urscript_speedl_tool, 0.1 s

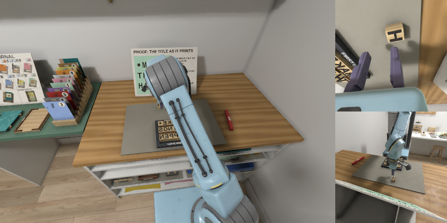R -38 552 606, 0 100 0, -10 0 99, 36. Camera 620, 0 72 69, 100 0 0

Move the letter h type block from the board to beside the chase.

speedl(in_tool([0.027, 0.063, 0.033, 0.00, 0.00, 0.00]), a=5)
rq_move(128)
